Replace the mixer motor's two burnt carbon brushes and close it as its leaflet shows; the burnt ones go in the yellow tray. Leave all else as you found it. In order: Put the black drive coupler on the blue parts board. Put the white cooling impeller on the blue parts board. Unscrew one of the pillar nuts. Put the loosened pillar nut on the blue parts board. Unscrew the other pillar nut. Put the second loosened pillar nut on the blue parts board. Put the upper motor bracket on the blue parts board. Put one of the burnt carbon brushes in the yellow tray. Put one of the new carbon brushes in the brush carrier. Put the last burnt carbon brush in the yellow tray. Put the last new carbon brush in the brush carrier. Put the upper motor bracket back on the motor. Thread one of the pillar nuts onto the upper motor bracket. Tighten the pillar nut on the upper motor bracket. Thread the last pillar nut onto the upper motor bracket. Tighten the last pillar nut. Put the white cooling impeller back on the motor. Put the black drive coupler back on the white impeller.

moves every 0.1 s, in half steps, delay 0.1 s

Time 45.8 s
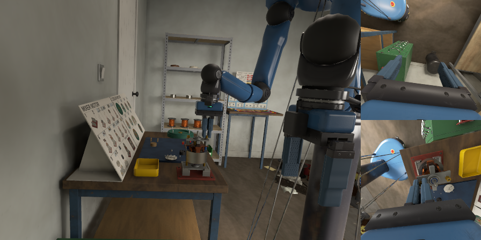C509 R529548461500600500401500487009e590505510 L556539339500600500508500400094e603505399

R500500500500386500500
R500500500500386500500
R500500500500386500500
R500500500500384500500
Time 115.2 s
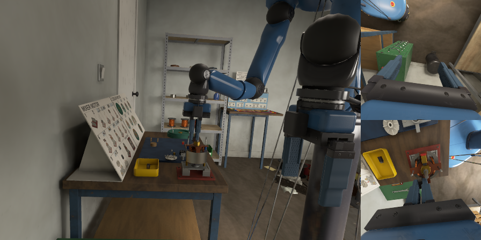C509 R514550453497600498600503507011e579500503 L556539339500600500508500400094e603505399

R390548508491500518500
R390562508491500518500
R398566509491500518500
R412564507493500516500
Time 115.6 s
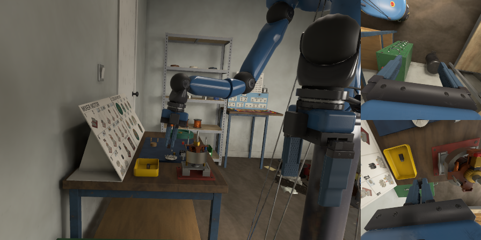C509 R491560455486599493599514506011e567494500 L556539339500600500508500400094e603505399

R434558504494500512500
R458546503496500508500
R482528501
R496512500
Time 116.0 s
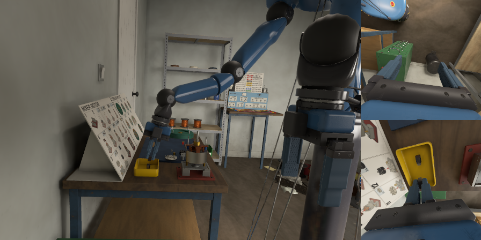C509 R476572456478597488597523505011e554484497 L556539339500600500508500400094e603505399

R502502500500500502500
hold
R502500500
hold
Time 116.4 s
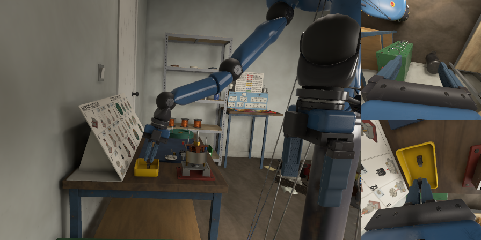C509 R475574456477597488597524505011e553483496 L556539339500600500508500400094e603505399

hold
hold
R500502500 L500502500
R500514500e498512500 L502514500e500514500
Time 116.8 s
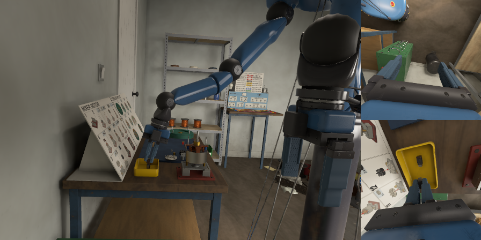C509 R475574456477597488597524505011e553483496 L556539339500600500508500400094e603505399

R500530500e500532500 L502530502e500532500
R500538500e502544500 L500538502e500542500
R500534500e502540500 L498534500e500536500
R500522500e500526500 L500522498e500524498
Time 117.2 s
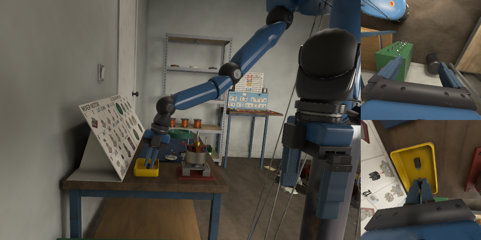C509 R475580456477597488597524505011e553488496 L556545339500600500508500400094e603511399

hold
hold
hold
L500500502
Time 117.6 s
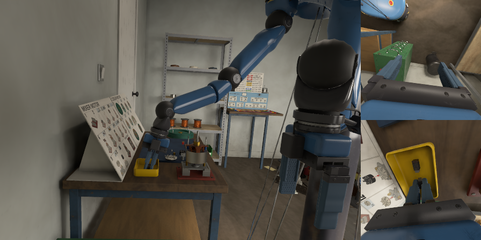C509 R475583456477597488597524505011e553491496 L556547339500600500508500400094e603514399

hold
R500500500500500500511
hold
hold
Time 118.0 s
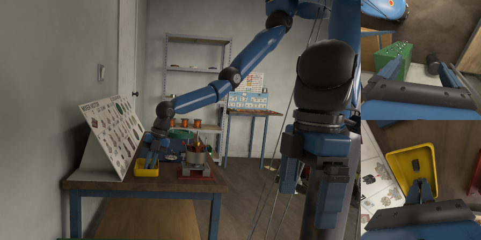C509 R475583456477597488597524505011e553492496 L556548339500600500508500400094e603514399

hold
hold
hold
hold
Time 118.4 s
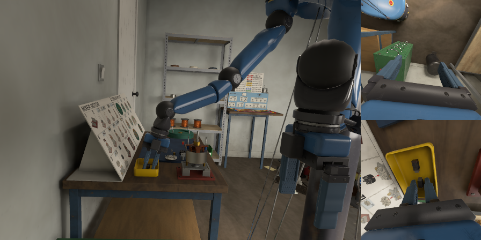C509 R475583456477597488597524505022e553492496 L556548339500600500508500400094e603514399

hold
R500496500 L500496500
R500484500e498482500 L502484500e500484500
R502468500e496462498 L502468500e500466500
R500458500e498454498 L500460500e500458500
R502466502e498462500 L500466500e500464500
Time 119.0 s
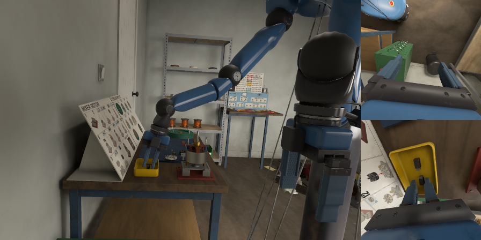C509 R475579456477597488597524505022e553488496 L556544339500600500508500400094e603510399

R502478502e500478500 L500478500e500478500
R500492500e500492500
hold
hold
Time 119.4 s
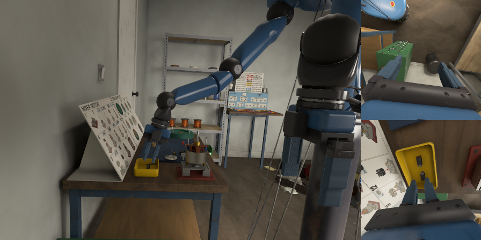C509 R475574456477597488597524505022e553482496 L556539339500600500508500400094e603505399

hold
hold
R509498522496520496504
R516498547492542492500
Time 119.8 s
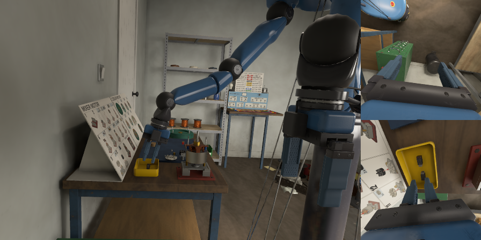C509 R475574456477597488597524505022e553482496 L556539339500600500508500400094e603505399

R525500575488564488500
R531498595484582485500 L502498502
R536498605484592485500
R536498605487594484500
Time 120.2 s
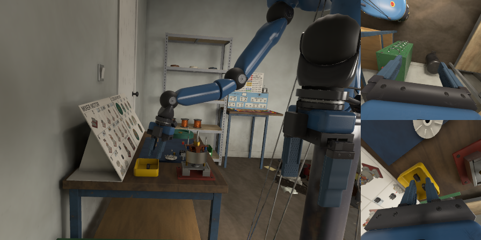C509 R480574471480597490590514460026e562493506 L556539339500600500508500400094e603505399

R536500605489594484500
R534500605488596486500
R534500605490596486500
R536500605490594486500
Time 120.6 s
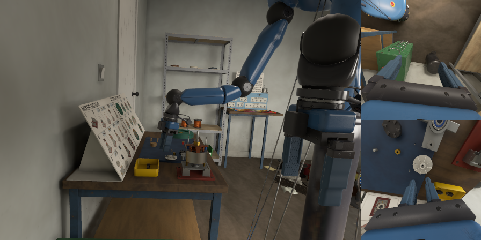C509 R488573494485599492542499409026e573500517 L556539339500600500508500400094e603505399

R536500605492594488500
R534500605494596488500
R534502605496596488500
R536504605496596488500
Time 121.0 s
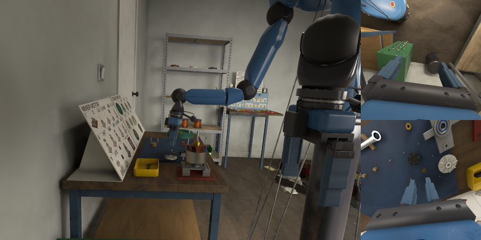C509 R495573517490599495470492405026e580503524 L556539339500600500508500400094e603505399

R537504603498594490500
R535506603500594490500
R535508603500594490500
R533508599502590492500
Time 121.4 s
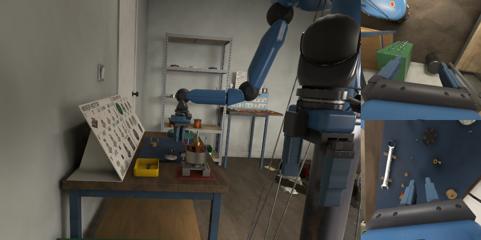C509 R503574541496600497414495450026e584504529 L556539339500600500508500400094e603505399

R527510581502574494500
R520512557502552496500
R509516528502528498500
R502516508
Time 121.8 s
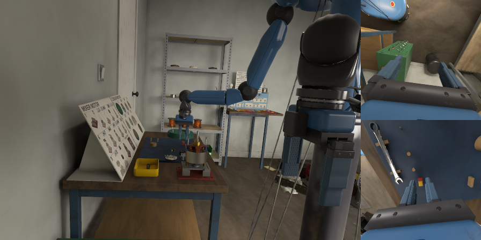C509 R509577558500600499400500503026e584504534 L556539339500600500508500400094e603505399

R500512500
hold
hold
R500500500
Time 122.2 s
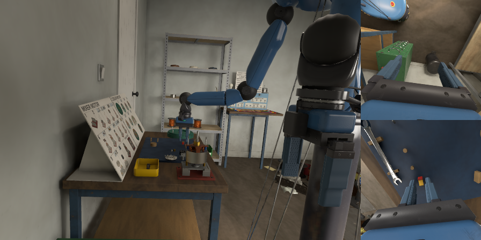C509 R509579559500600500400500507026e583504534 L556539339500600500508500400094e603505399

hold
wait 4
R500510500
R500518498
R500512498
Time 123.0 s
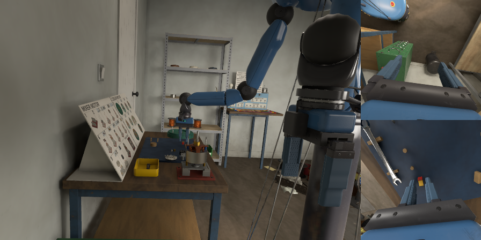C509 R509580559500600500400500507026e583504534 L556539339500600500508500400094e603505399

hold
hold
R500500500500500500474
hold
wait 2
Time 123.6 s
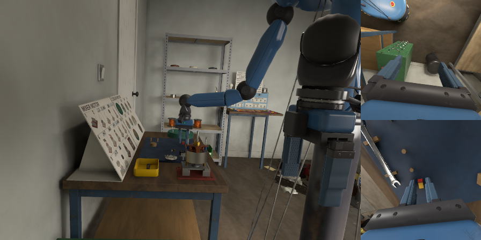C509 R509582559500600500400500507026e582503534 L556539339500600500508500400094e603505399

hold
hold
hold
hold
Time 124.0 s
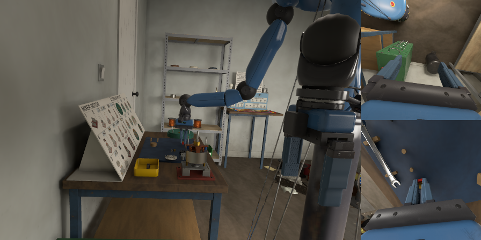C509 R509582559500600500400500507011e582503534 L556539339500600500508500400094e603505399

R500490500
R500478500
R500470500
R502464498
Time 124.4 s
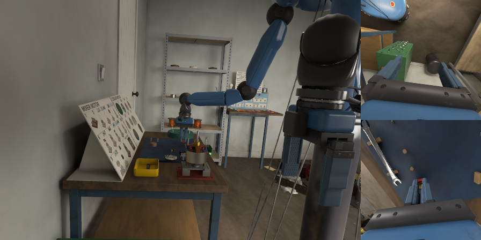C509 R509579559500600500400500507011e583504534 L556539339500600500508500400094e603505399

R503458482
R503454460
R506450428500498500500
R509446398500496500500
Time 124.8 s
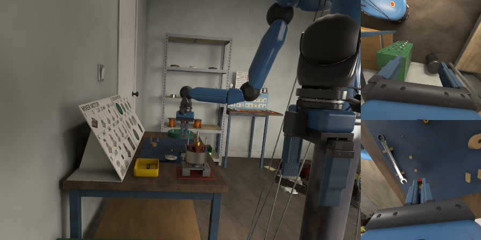C509 R510569553500600500400500507011e586505532 L556539339500600500508500400094e603505399

R514444380500496498500
R514444372500496498500
R512444368498494500500
R512444368498494500500
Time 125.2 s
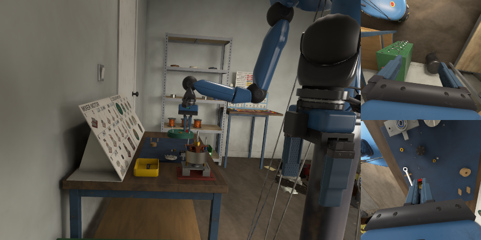C509 R513557527500600501400500504011e592506526 L556539339500600500508500400094e603505399

R512446368498496498500
R512448368498496498500
R512452366498494500500
R512458368498494500500
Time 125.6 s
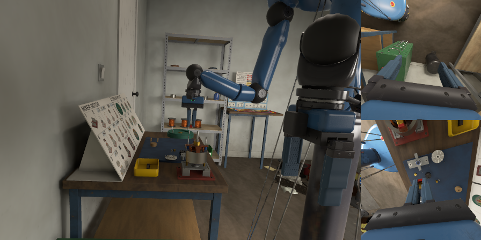C509 R516545498500600501400500500011e591506520 L556539339500600500508500400094e603505399

R512464366498496500500
R512472368498496498500
R512480376498496498500
R510488388498496500500
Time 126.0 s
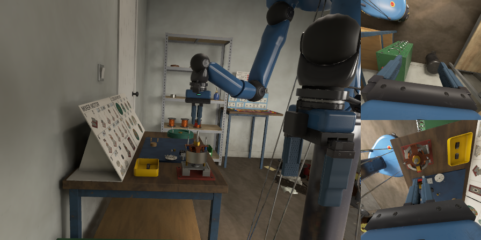C509 R519538469500600501400500496011e584503511 L556539339500600500508500400094e603505399

R507504414
R504524444498498500500
R503550474
R500566494
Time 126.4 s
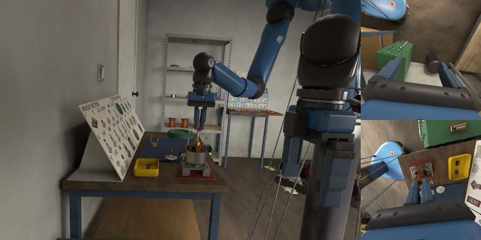C509 R521541453500600500400500494011e581500502 L556539339500600500508500400094e603505399

R500558502
R500536502
R500518500
hold
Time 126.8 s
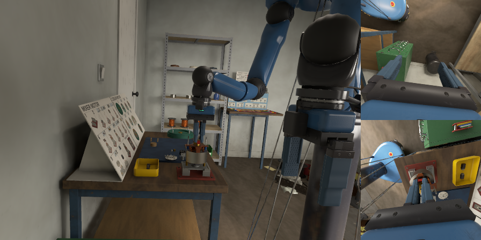C509 R521552453500600500400500494011e582501503 L556539339500600500508500400094e603505399

hold
hold
hold
hold
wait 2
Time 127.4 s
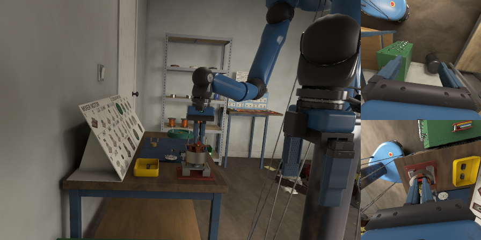C509 R521552453500600500400500494011e582501503 L556539339500600500508500400094e603505399

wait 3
R502502500
hold
R500506500
R500510500
R500512500
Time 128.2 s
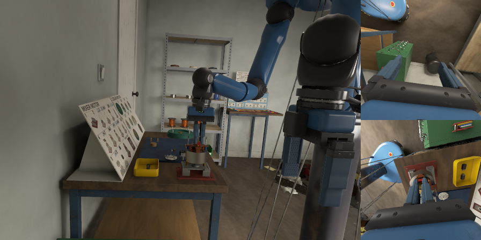C509 R521553453500600500400500494011e582501503 L556539339500600500508500400094e603505399

R500512500
R500508502
hold
hold
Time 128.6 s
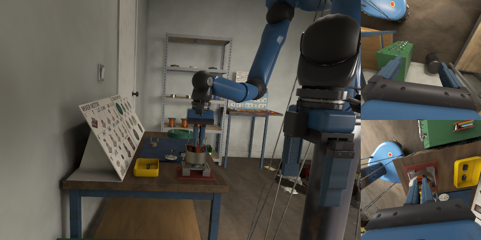C509 R521555453500600500400500494011e582501503 L556539339500600500508500400094e603505399

hold
R502502500502500500513
hold
hold
hold
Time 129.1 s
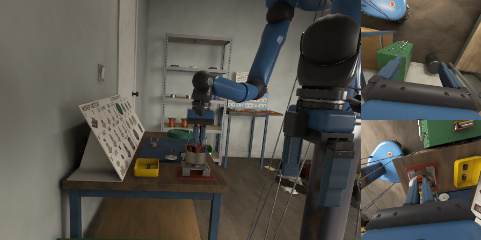C509 R521555453500600500400500494019e582501503 L556539339500600500508500400094e603505399

hold
hold
R500492500
R500482500
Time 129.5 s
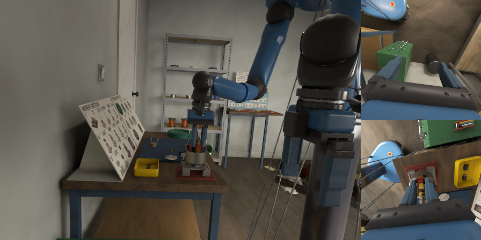C509 R521555453500600500400500494024e582501503 L556539339500600500508500400094e603505399

R500468500
R500454500
R498448512500486500540
R497450532500464500540
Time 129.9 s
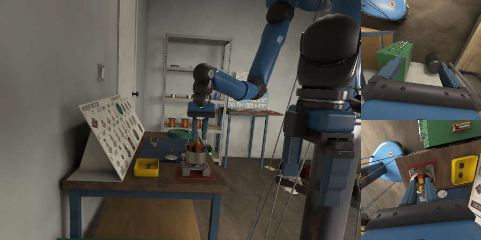C509 R521547453500600500400500493024e582501503 L556539339500600500508500400094e603505399

R496464556500440500540
R493484578500418500540
R493506590500406498540
R493528590500402498528
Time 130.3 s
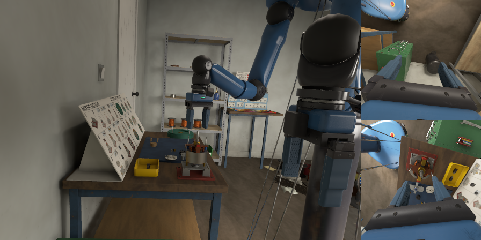C509 R519541467500600500417500445065e584503508 L556539339500600500508500400094e603505399

R493544588500402500500
R493556586502404502500
R493568580502412502500
R496578566502426500500
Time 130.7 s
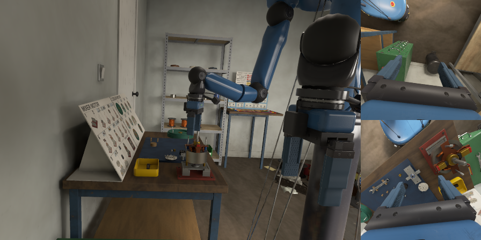C509 R518552486500600500475500403086e590505516 L556539339500600500508500400094e603505399

R498580546502448500500
R499576522500474500500
R500564506
R500544500
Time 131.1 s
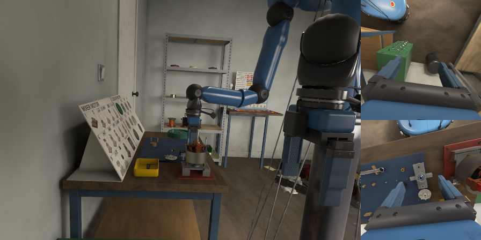C509 R517569494501600500507500400086e593506520 L556539339500600500508500400094e603505399

R500526498
R500514498
R500506500
hold
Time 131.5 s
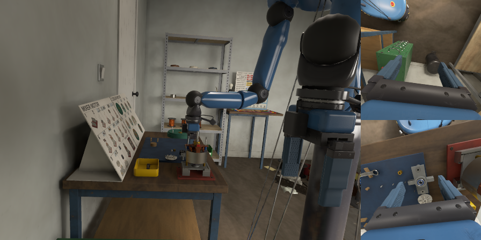C509 R517575494500600500506500400086e592506520 L556539339500600500508500400094e603505399

hold
hold
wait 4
R500510500
R500518500
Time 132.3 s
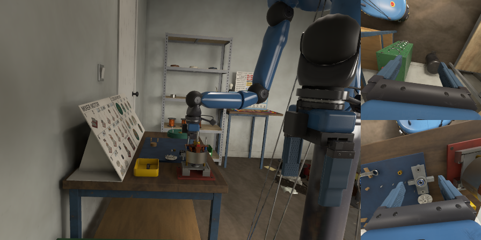C509 R517575494500600500506500400086e592506520 L556539339500600500508500400094e603505399

R500522500
R500520500
R502512500
R500504500
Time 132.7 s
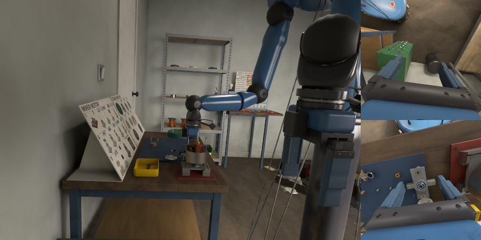C509 R517580494500600500506500400086e591506519 L556539339500600500508500400094e603505399

hold
R500498500500500500497
R500498500500500500496
hold
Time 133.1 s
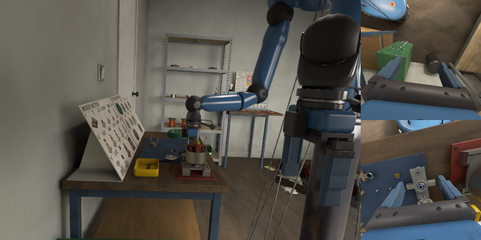C509 R517580494500600500506500400085e591506519 L556539339500600500508500400094e603505399

R500500500500500500497
hold
R500500500500500500497
hold
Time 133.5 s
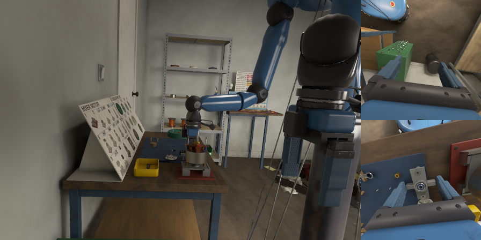C509 R517580494500600500506500400076e591506519 L556539339500600500508500400094e603505399

R500498500500500500497
hold
R500500500500500500497
hold
hold
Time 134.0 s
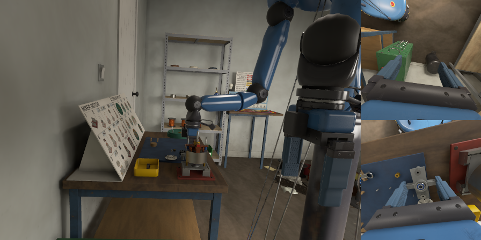C509 R517580494500600500506500400072e591506519 L556539339500600500508500400094e603505399

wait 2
R500490500500500500490
R500478500500500500490
R500464500500500502490
R502452500
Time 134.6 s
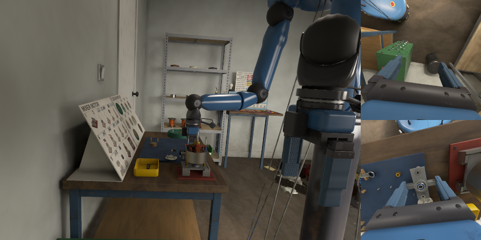C509 R517577494500600500506500400071e592506519 L556539339500600500508500400094e603505399

R502446500
R500444500
R500442500
R498442498
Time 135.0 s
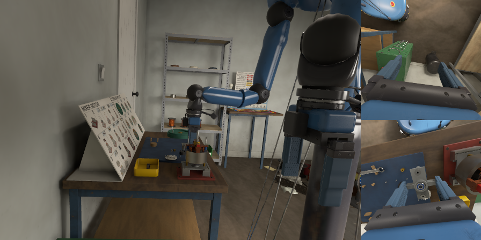C509 R517566494499600500506500400071e593506520 L556539339500600500508500400094e603505399

R500442486
R503442470
R506444448
R506444428
